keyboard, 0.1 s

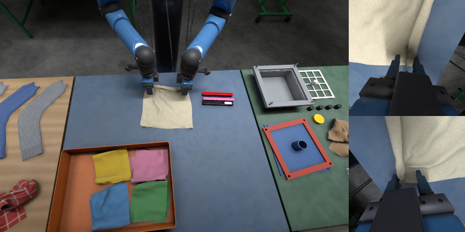R -85 690 444, 0 100 2, -1 2 -100, 49. L 90 684 436, 0 100 2, 1 -2 100, 37. Base. Camera 704, 5 92 39, 100 -6 0

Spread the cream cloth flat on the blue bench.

R> x1 L> r1 s6 x10
